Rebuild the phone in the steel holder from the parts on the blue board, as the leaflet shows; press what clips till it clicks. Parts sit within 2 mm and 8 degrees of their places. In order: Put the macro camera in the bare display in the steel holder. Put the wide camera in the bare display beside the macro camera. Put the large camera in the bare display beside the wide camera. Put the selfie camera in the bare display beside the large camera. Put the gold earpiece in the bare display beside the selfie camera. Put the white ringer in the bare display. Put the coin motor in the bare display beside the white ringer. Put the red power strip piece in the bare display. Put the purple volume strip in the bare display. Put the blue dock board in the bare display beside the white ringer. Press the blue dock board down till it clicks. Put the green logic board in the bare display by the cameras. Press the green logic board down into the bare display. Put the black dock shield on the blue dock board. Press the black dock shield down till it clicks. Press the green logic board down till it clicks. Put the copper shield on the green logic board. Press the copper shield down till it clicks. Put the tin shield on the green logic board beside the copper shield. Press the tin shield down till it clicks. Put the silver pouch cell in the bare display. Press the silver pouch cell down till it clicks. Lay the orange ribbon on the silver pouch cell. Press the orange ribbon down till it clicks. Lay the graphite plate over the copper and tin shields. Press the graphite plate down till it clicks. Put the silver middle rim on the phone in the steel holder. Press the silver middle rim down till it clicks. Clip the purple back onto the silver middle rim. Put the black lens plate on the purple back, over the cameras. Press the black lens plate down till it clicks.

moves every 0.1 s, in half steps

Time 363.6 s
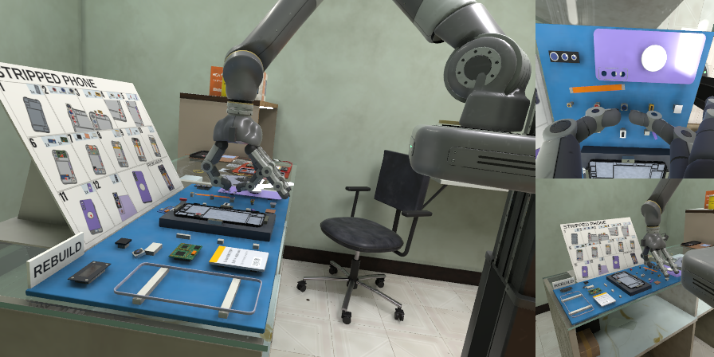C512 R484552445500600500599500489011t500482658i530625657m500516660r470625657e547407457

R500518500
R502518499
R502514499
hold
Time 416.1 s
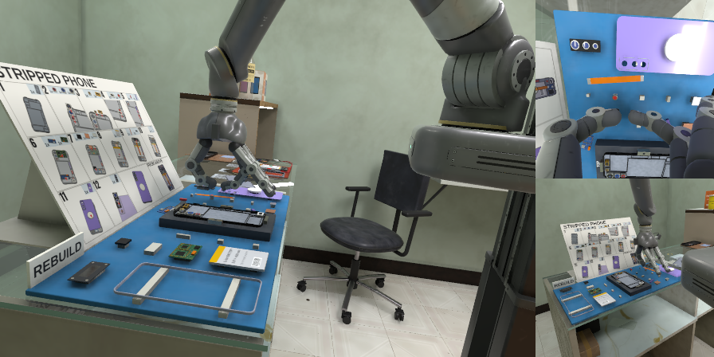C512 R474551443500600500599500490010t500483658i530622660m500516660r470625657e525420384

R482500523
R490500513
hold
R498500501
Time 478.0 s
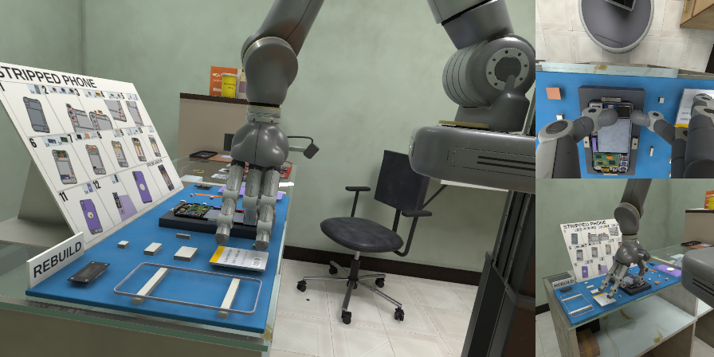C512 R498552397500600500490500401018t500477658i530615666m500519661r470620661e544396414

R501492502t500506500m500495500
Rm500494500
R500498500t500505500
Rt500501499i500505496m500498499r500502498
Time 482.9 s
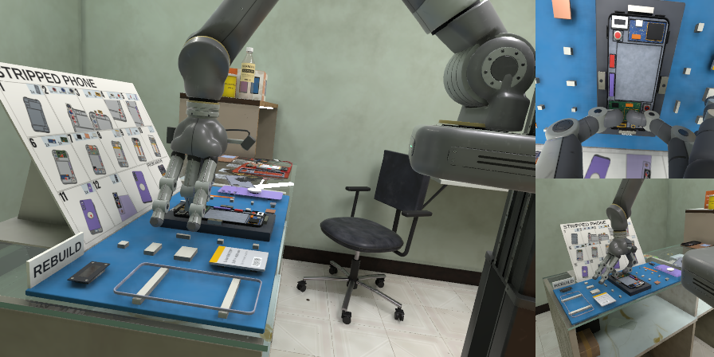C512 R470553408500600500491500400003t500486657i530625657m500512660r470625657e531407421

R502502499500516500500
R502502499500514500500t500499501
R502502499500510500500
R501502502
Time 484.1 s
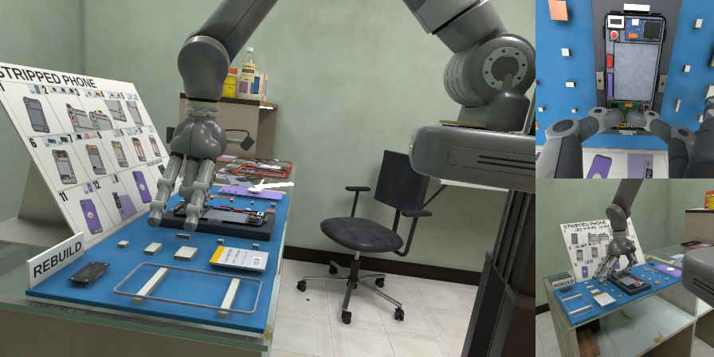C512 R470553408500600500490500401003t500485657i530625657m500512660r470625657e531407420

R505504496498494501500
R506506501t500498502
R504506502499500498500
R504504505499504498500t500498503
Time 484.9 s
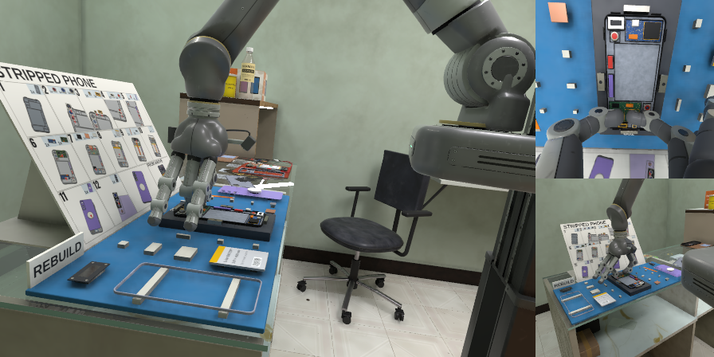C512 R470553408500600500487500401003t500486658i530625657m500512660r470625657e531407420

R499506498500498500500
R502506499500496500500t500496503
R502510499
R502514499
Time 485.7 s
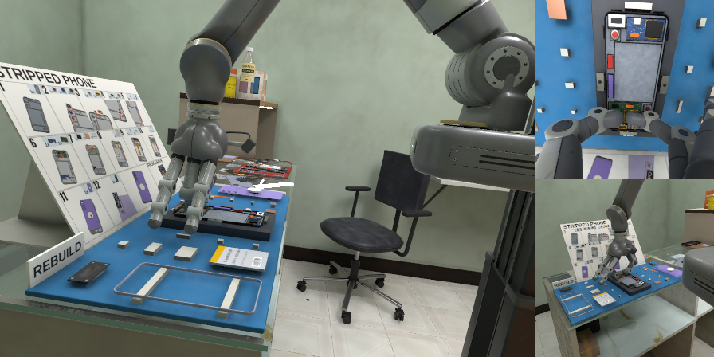C512 R470554408499600500489500401001t500486655i530625657m500511657r470625657e530408420

R502544499t500499503i500494505r500495504
R502544499
Rt500499504i500497503
Ri500496503r500496503
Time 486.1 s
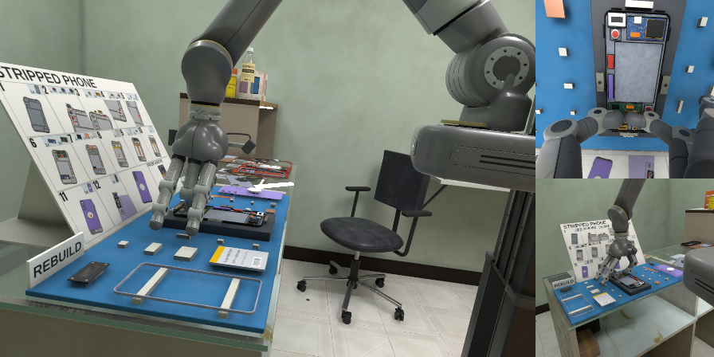C512 R470554408498600499489499401001t500486653i530619662m500511656r470619661e530408421

hold
Ri500498502
R502540496i500499501
R502528496t500498505i500501499m500502504r500501499
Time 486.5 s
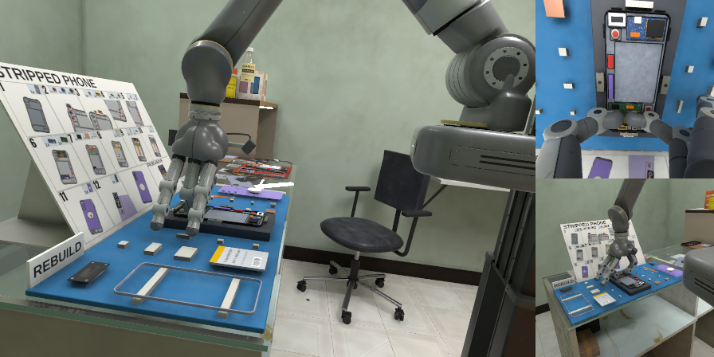C512 R470554408498600499489499401001t500486653i530617663m500511656r470617663e530408421

R502512496t500496505i500505496m500504504r500505496
R502498499t500495505i500508493m500506504r500508494
R502488499502498499500t500494504m500507503r500507494
R506486501502494499500t500494503m500506502
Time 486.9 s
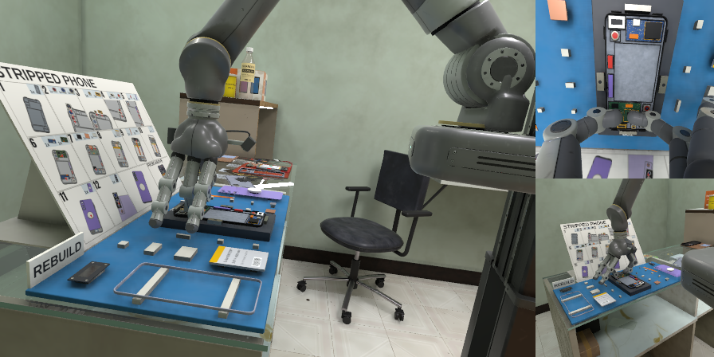C512 R470553408500600500490500401009t500483657i530622659m500515660r470623658e532407421

R509486505500486500500i500504496m500502501
R524488514500466500500t500499500
R540490524500442500500t500497500m500503500
R557494531500422500500
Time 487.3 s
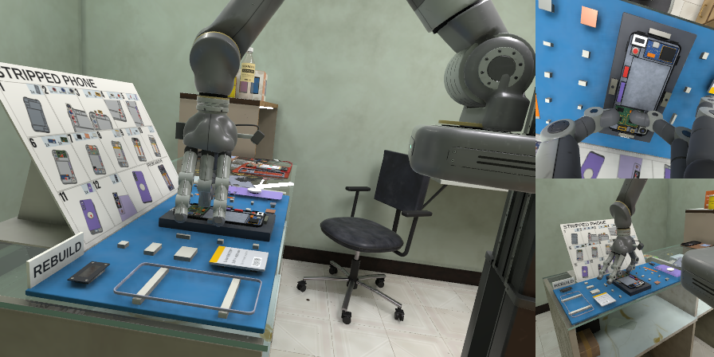C512 R476550410500600500516500401014t500480658i530622660m500518660r470624657e536403425

R566498536500408500500
R569502536500402500500
R570504538500402500500
R569506536500412500500
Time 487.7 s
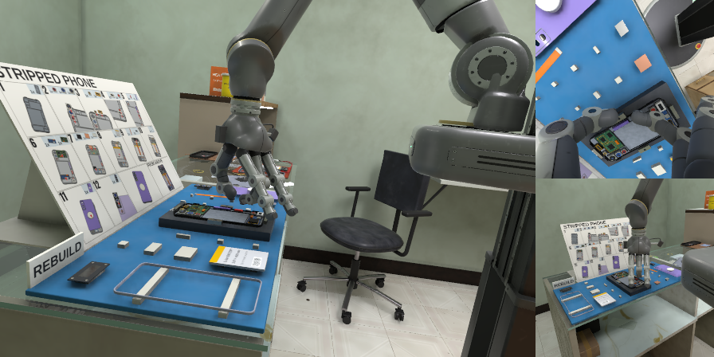C512 R489550417499600500572500431019t500478658i530622660m500520660r470625657e544399436

R565506534502424499500
R556504529500440497500
R548502523499454498500
R535502517500472500500
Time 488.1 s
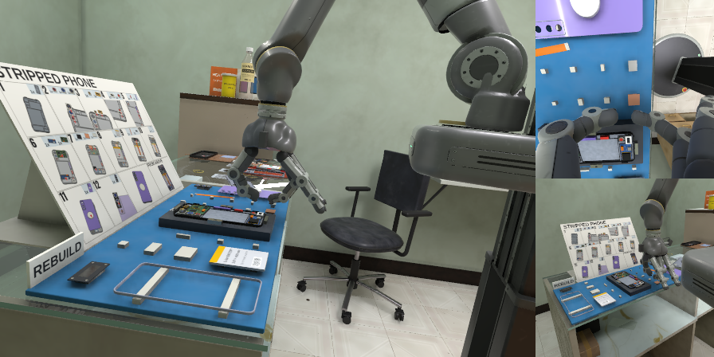C512 R503551425500600499598500482019t500478658i530622660m500520660r470625657e552397442

R523502512500486500500
R511502507
R505502503502498499500
hold
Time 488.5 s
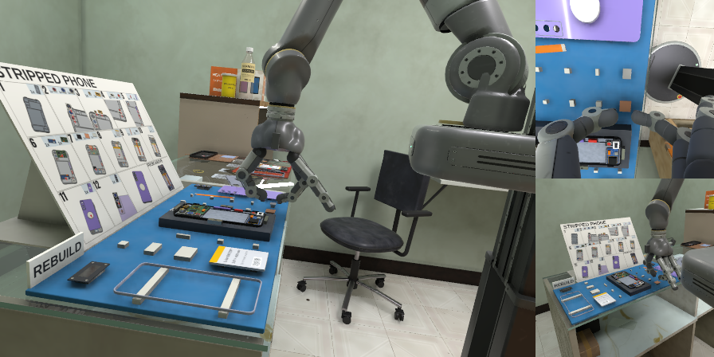C512 R507551427500600500599500489019t500478658i530622660m500520660r470625657e553396443

hold
hold
hold
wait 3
R500506500
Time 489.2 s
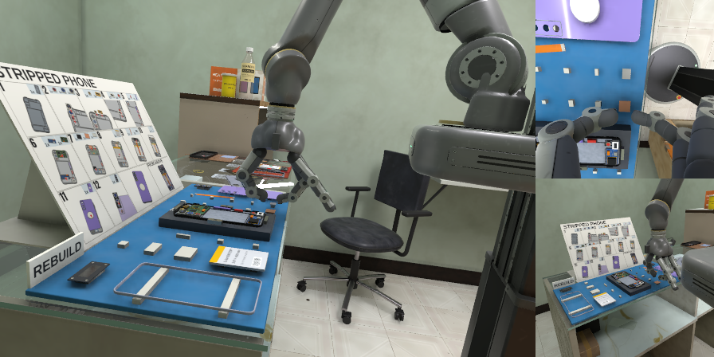C512 R507551427500600500599500489019t500478658i530622660m500520660r470625657e553396443

R500512500
R500516500
R500516500
R500516500498500501500
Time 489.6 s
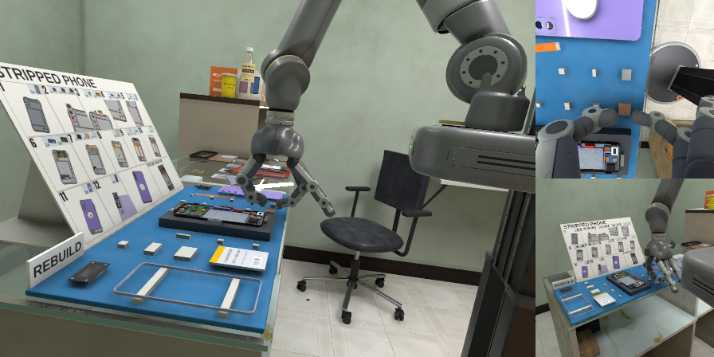C512 R507554427500600500599500489019t500478658i530622660m500520660r470625657e550398443

R500514500
R501508502
R500504500
hold
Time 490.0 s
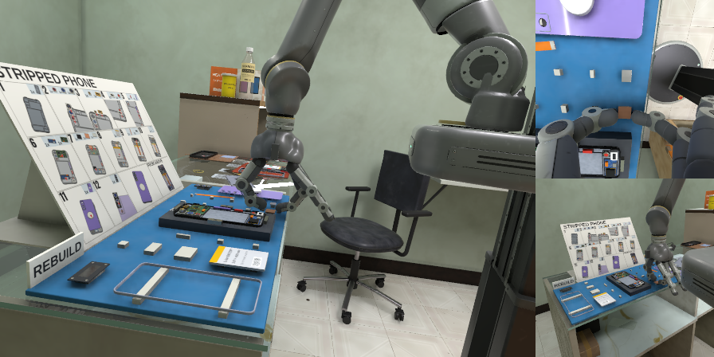C512 R507556427500600499599500489019t500478658i530622660m500520660r470625657e549399444

hold
hold
Rt500506500i500503497m500495500
hold
Rm500495500
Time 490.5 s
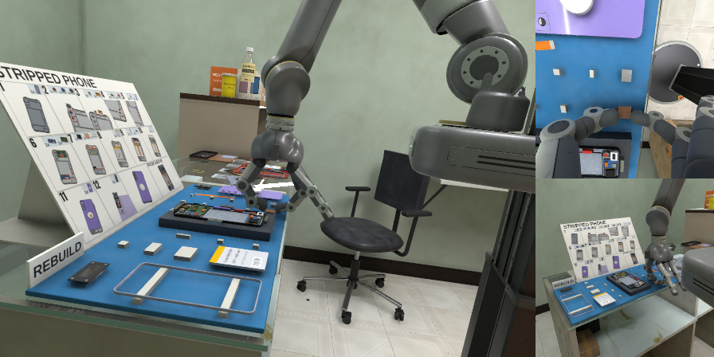C512 R507557427500600499599500489016t500480658i530622660m500519660r470625657e549399443

Rt500499500m500499500
Rt500500499i500502498m500497498r500497503
Ri500501499r500496504
Rt500501499i500499500r500495504
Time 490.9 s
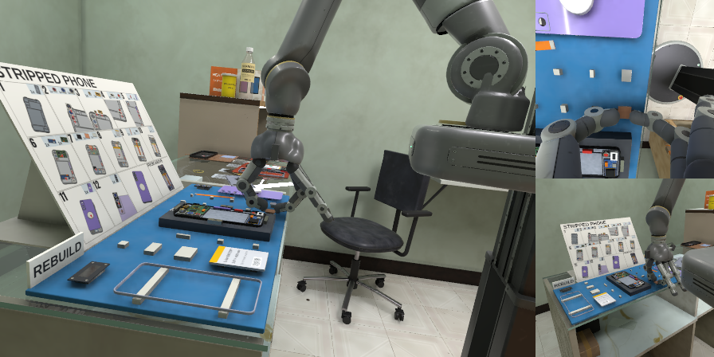C512 R507556427500600499599500489013t500480658i530620662m500517660r470622659e549399443

Rr500494505
Ri500501499m500498499r500495504
hold
Rr500498502
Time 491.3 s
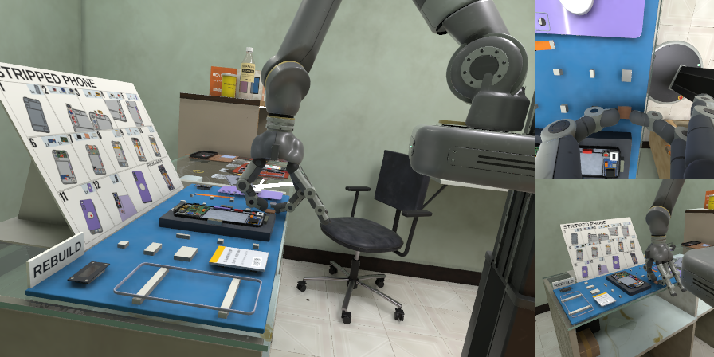C512 R507557427500600499599500489013t500480658i530616665m500517660r470617663e549399443

R497496500
R492492496
R477484488500500497500r500500499
R455478475499500496500e489504493
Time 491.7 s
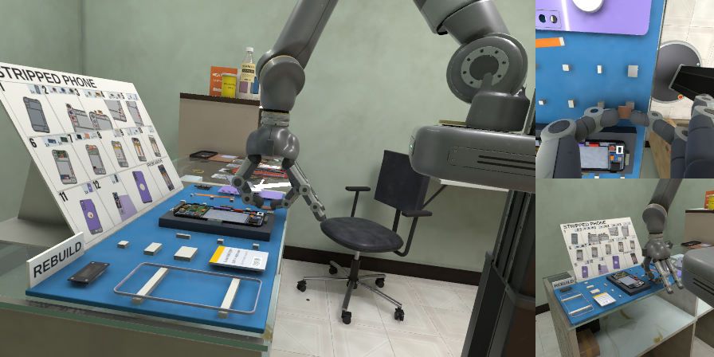C512 R505554426500600500599500489013t500480658i530616664m500517660r470616664e549399443

R435478463499500496500
R419480453501500494500r500500501
R409484451501500494500
R408492449499498496500
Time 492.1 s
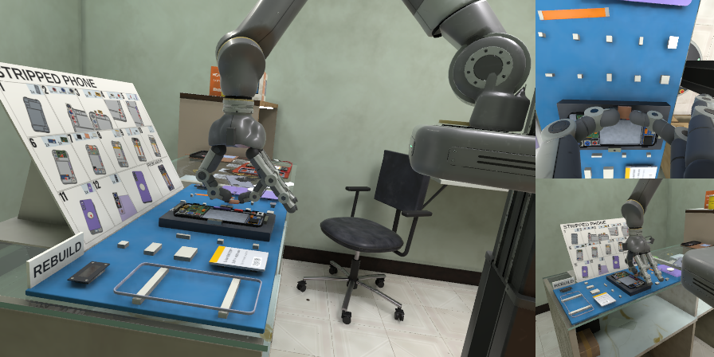C512 R488550416504600499599496489013t500480658i530616664m500517660r470618663e541403441

R419498453497498497500r500502498
R431500461499500498500
R446498470500500500500
R462500479500500500500
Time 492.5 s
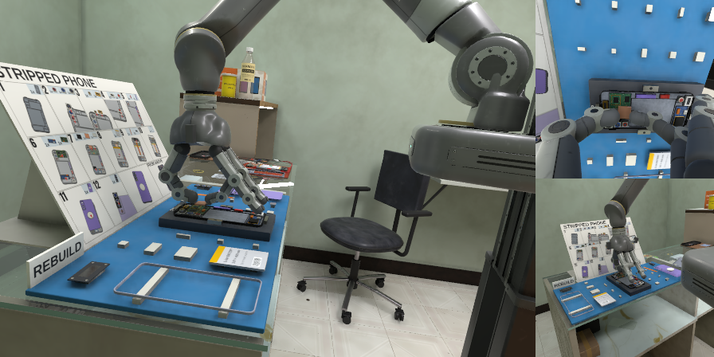C512 R471550406507600499599493490013t500480658i530616664m500517660r470615665e531411438

R477500488
R489500496
R496500498
hold
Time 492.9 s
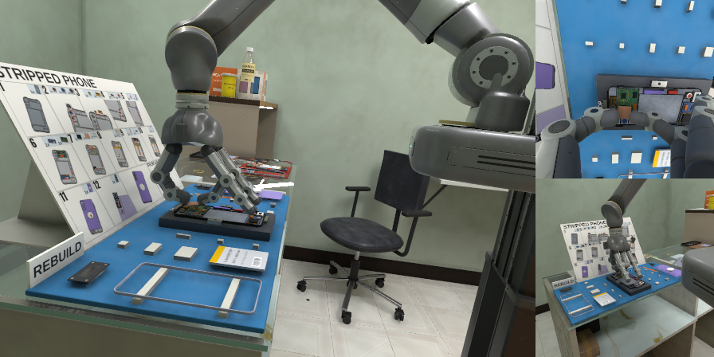C512 R469550405507600499599493490013t500480658i530616664m500517660r470615665e529413437

hold
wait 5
R500502500
R500508500500498500500
R500510500
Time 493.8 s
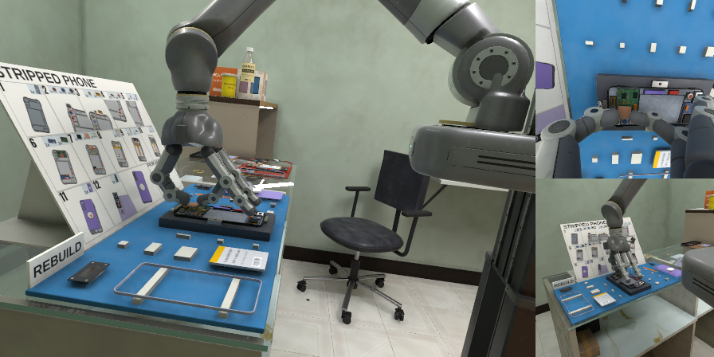C512 R469550405507600499599493490013t500480658i530616664m500517660r470615665e529414437

R500510500
hold
R502504499i500502498m500499500r500503497
Rt500501500i500501499r500501499
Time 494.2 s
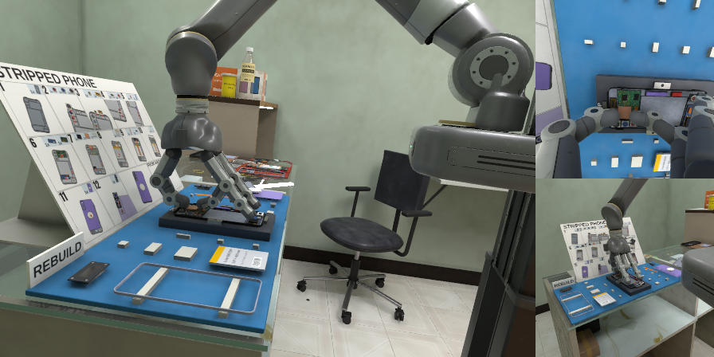C512 R469552405507600499599493491013t500480658i530616665m500517660r470615665e528414437

Rt500499500i500501500m500501500r500501500
Rt500497500m500502499
hold
Ri500501500m500502500r500501500
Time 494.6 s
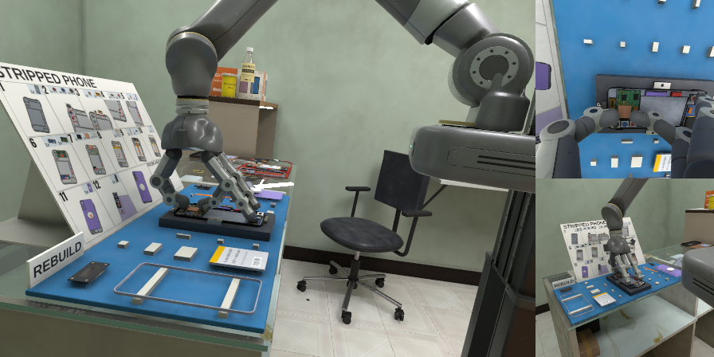C512 R469552405507600499599493491015t500480658i530615665m500518660r470614666e528414437

Ri500498502r500501500
Ri500498502
Rt500498501i500499500
Ri500502499
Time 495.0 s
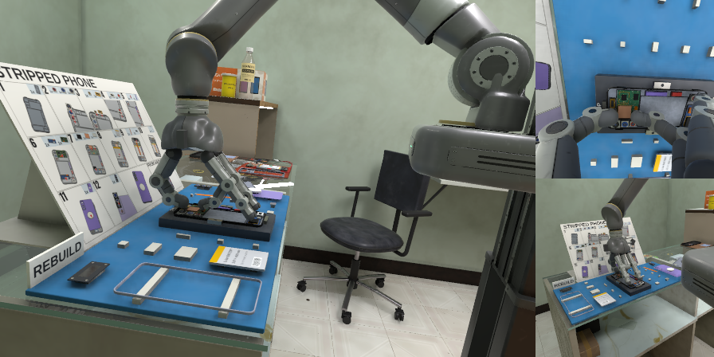C512 R469552405507600499599493491018t500478657i530614666m500519660r470615665e528414437

hold
Rr500499501
hold
Rt500499501i500499501r500500501
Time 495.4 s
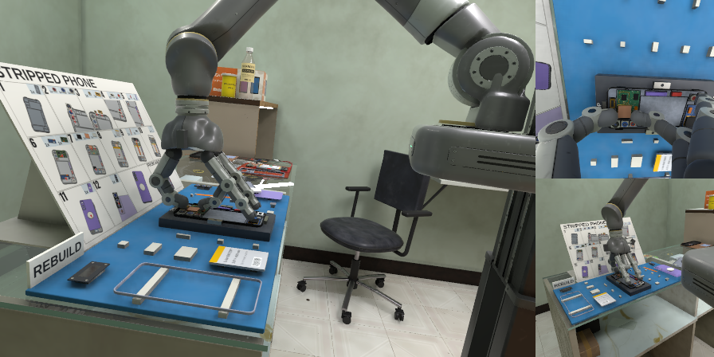C512 R469552405507600499599493491019t500477658i530616664m500519660r470615665e528414437

R500498500501506502500r500501500
R500494500501516502500i500499501r500501499
R500492500501536502500i500502498r500505496
R501492502501556504500t500505499i500509492m500496500r500511490
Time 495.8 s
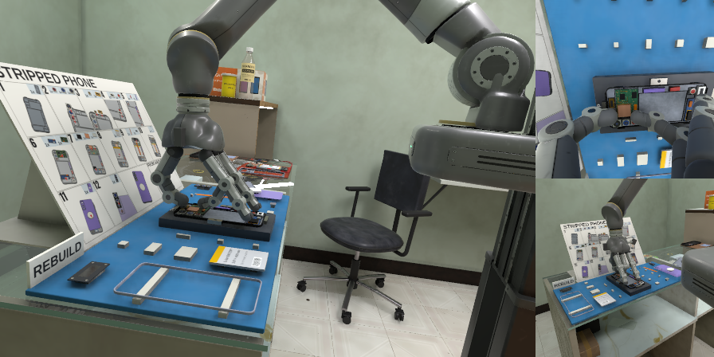C512 R469551405506600499597494476019t500477659i530615665m500519660r470615665e529413436

R503496500502568506500t500506499i500509492m500495500
R502500499502568506500
R500502500504558505500t500504500m500496500
R500502500503546503500t500503500m500497500
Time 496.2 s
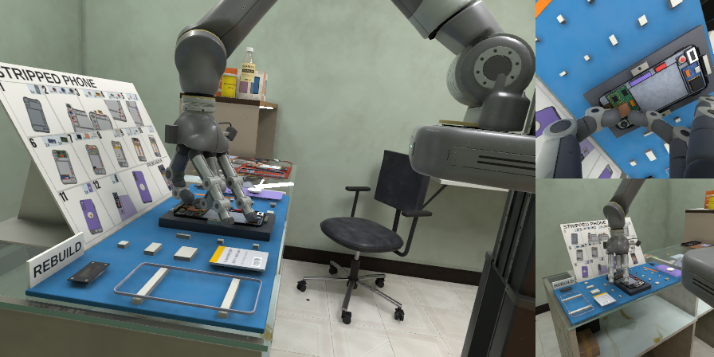C512 R469551405501600499577498437010t500482658i530620661m500515660r470624657e531409430

R500500500501530502500t500503500r500501500
R500500500501514502500t500500499i500503497m500498499r500500501
Rt500502500i500504496m500499500r500500501
R502502499500502500500t500500499i500503497m500498499r500497502
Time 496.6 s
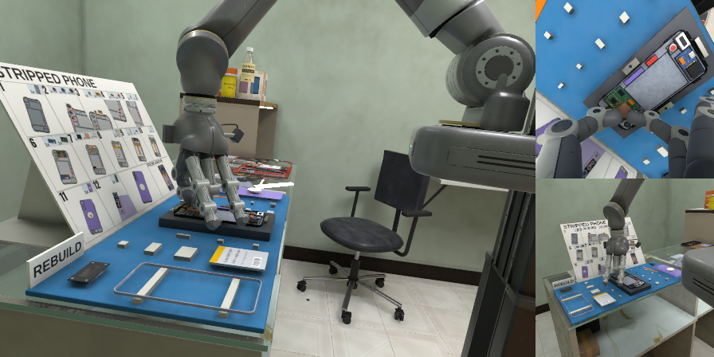C512 R469551405499600500563500423005t500484658i530620661m500512660r470625657e531408428

Ri500502498r500497503
R500504500t500501500i500503497m500501500r500502498
R500508500i500503497m500501501r500503497
R500510500i500503497r500505496
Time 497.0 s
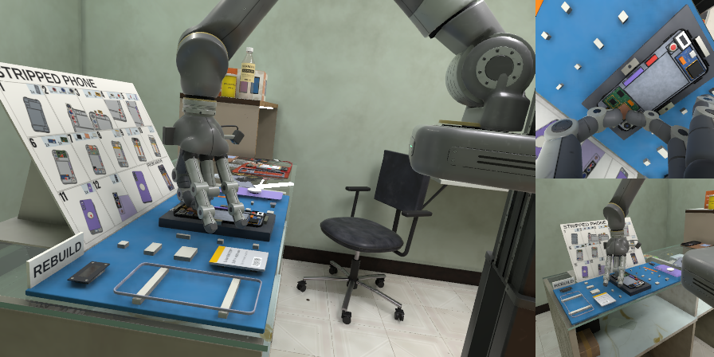C512 R469552405500600500563500422004t500485658i530618663m500512659r470622660e531409428

R500512500i500503497r500504496
R500516500r500504496
R501520502i500505496r500501499
R503522500i500509492
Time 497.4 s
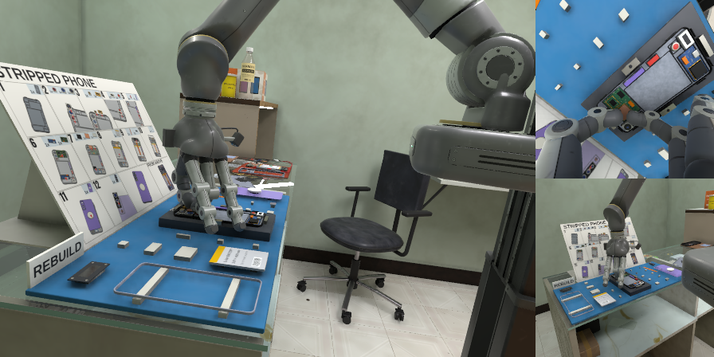C512 R469553405499600500563501422004t500485657i530616665m500513659r470625657e530409428

R502524499t500500501i500507494m500499501r500496503
Ri500503497r500494505
Ri500501499r500494505
Ri500501499r500495504
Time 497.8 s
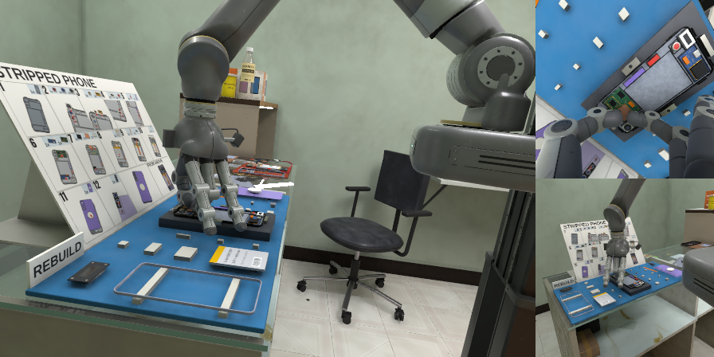C512 R469553405499600500563501422005t500485656i530618663m500513658r470620661e530410428

hold
hold
R503514500i500504497
R503504500t500499502i500505496m500501502r500503498
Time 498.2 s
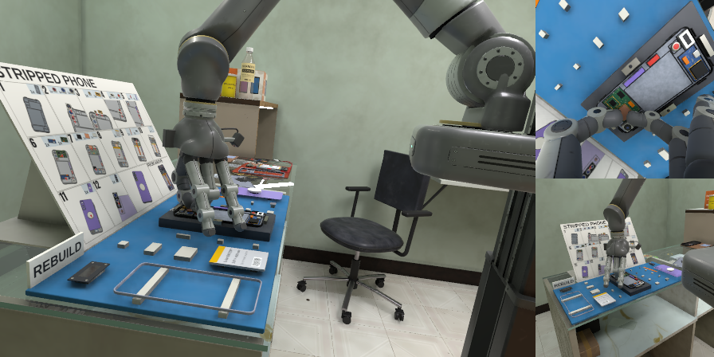C512 R469553405499600500563501422004t500485656i530619662m500513658r470617663e530409428

R503496500t500498502m500503502r500507495
R503490500t500496502i500505495m500504502r500507494
R505488503500496500500t500496501m500504501
R510490509500492500500
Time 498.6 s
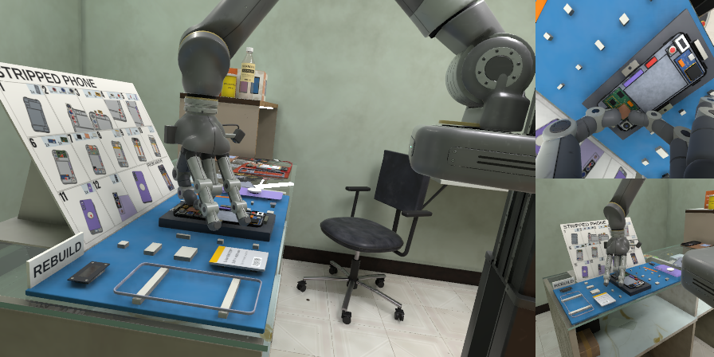C512 R470551405499600500564500424011t500482658i530621660m500516660r470624658e531408428

R526494525500482500500t500499500i500503497
R543494542500470500500i500503497
R561494558500460500500i500503497
R572498568500452500500
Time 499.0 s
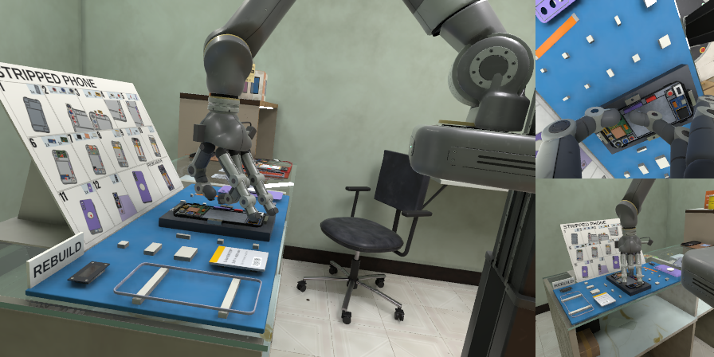C512 R479550414499600500579501438012t500481658i530619662m500517660r470624657e538404434

R576500572502450499500i500503497
R577500571500452497500i500503497
R575502568499456498500i500506494
R571504566500464500500i500507494
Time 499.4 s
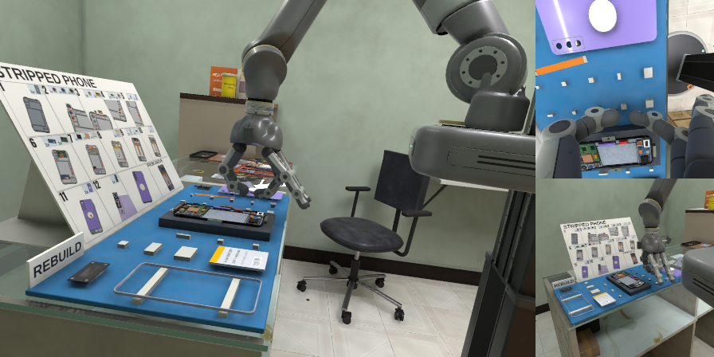C512 R497550431499600500597501475012t500481658i530618663m500517660r470624657e549399445

R560504557502472499500
R550502547502480499500i500503497
R537504535499488498500i500503497
R526502522499494498500e518500522
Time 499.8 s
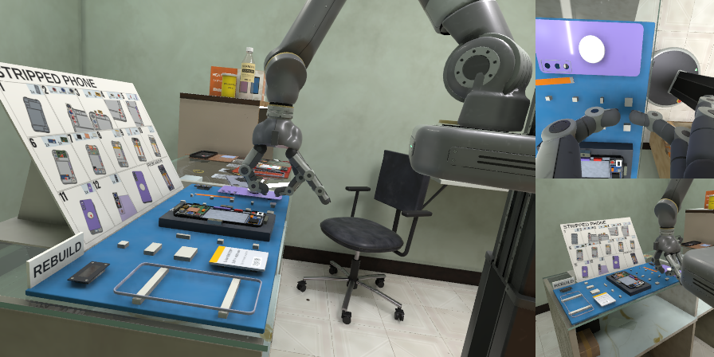C512 R507551441500600499599500488012t500481658i530620661m500517660r470624657e557397450

R513502513i500505496e512502514
R505500506e504502505
hold
R500500500i500501499
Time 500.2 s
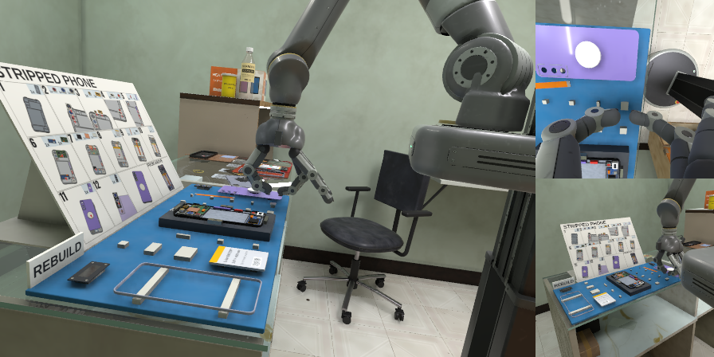C512 R509551442500600500599500489012t500481658i530625657m500517660r470624657e559397452

hold
hold
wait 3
R500506500
R502512499
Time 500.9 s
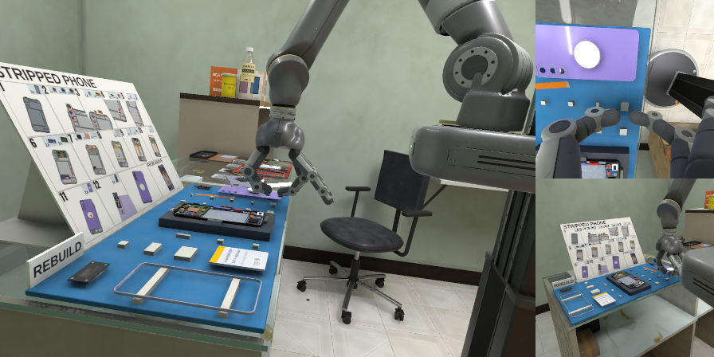C512 R509552442500600500599500489012t500481658i530625657m500517660r470624657e558397452

R502516499
R500518500
R500518500501498502500
R500514500
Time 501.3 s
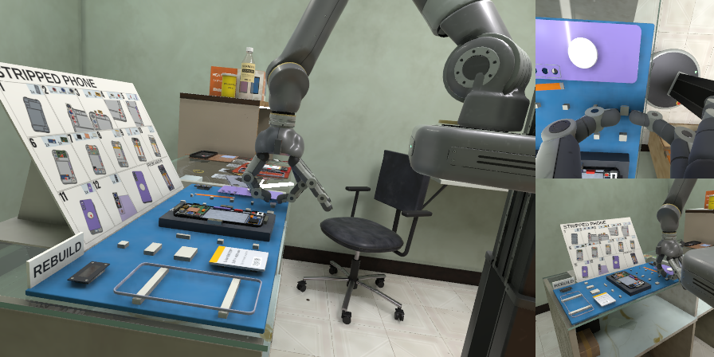C512 R509555442500600500599500489012t500481658i530625657m500517660r470624657e555399452

R500508500
R500504500
hold
hold
Rt500504500m500496500
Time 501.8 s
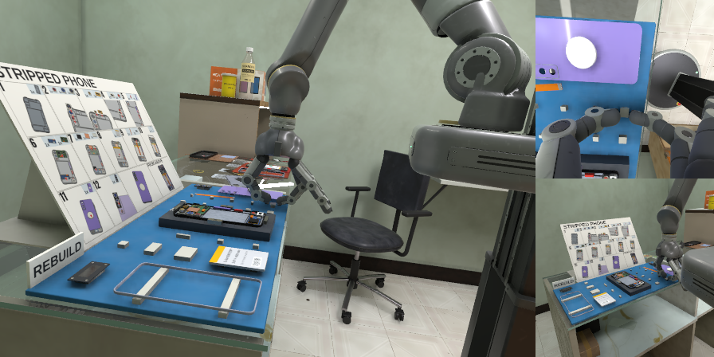C512 R509557442499600500599501490012t500481658i530625657m500517660r470624657e554400452

R500500500t500505500m500495500
Rm500495500
Rt500504500m500495500
Rt500500499i500498501m500498498r500499501
Ri500497503r500496504
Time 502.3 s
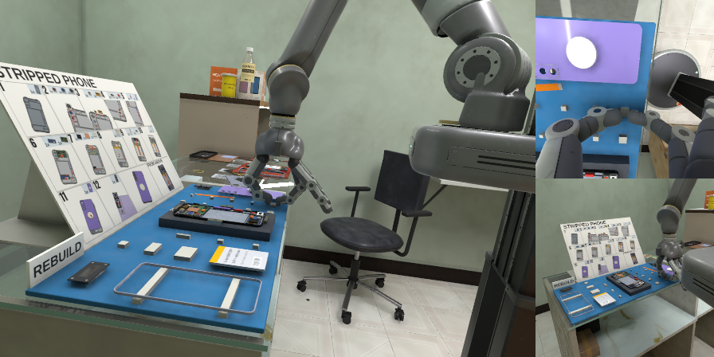C512 R509556442499600500599501489006t500484659i530624657m500514661r470624657e554400452

Ri500495504
Ri500494505m500498499r500494505
Rt500501499i500497502
hold
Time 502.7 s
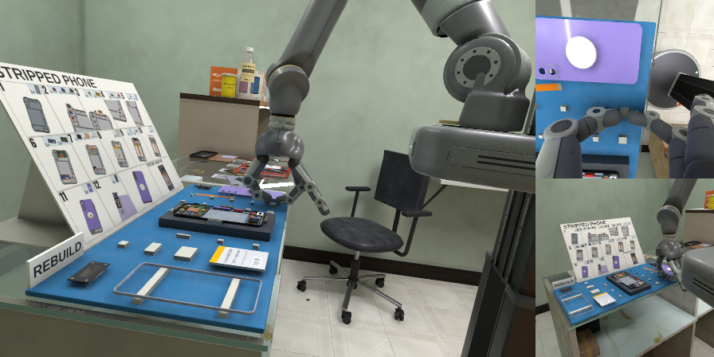C512 R509557442499600500599501489007t500483658i530614666m500514660r470618662e554400452

Ri500505496r500497502
hold
R496494495
R490488491
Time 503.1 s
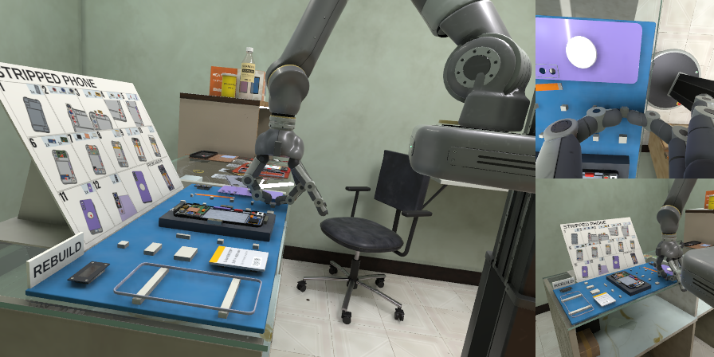C512 R508556441499600500599501489007t500483658i530616664m500514660r470616664e554400452

R473480481
R455474467500500497500
R439476455
R427480444
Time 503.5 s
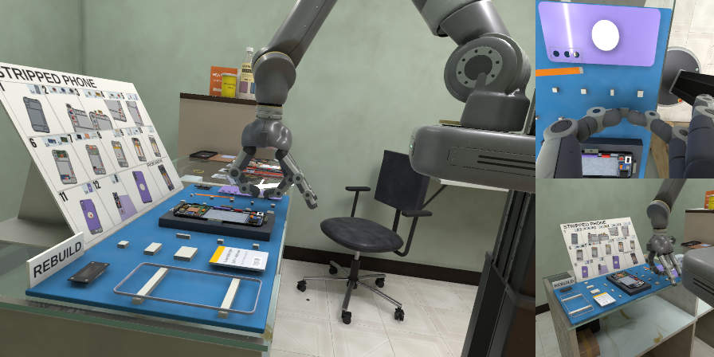C512 R499551435501600500599499489007t500483658i530617664m500514660r470616664e552400450

R423486439499500498500
R424492441
R426500445499500498500
R430502447
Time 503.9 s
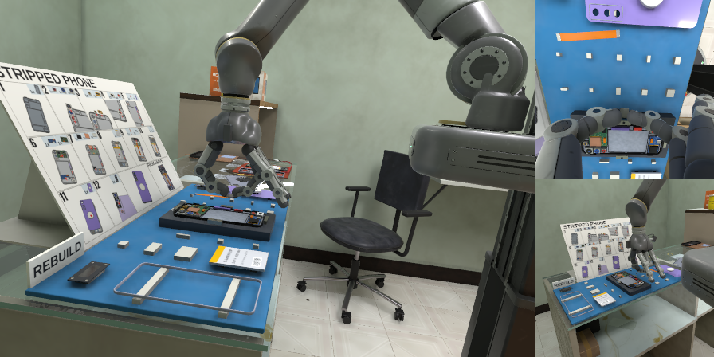C512 R482549421503600500599497489007t500483658i530617664m500514660r470616664e541406446

R440504453500498500500
R450504461500498500500
R464502473500500500500
R476502481
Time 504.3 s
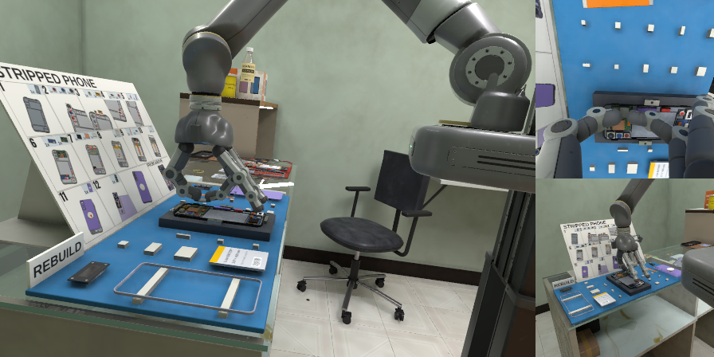C512 R472550413504600500599496490007t500483658i530617664m500514660r470616664e533412442

R487500490
R495500497
hold
hold
hold
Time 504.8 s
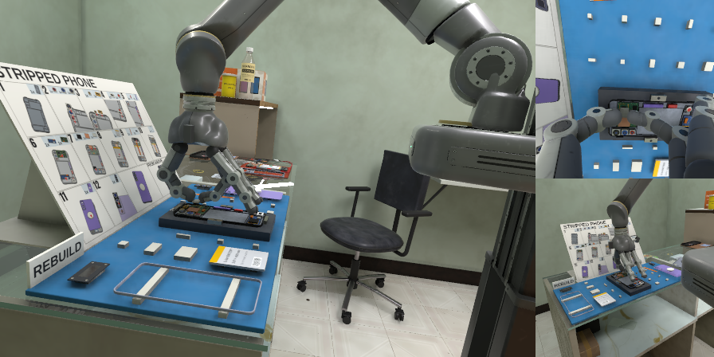C512 R469550411503600500599497490007t500483658i530617664m500514660r470616664e532412441

hold
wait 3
R500504500
R497508500
R497510500
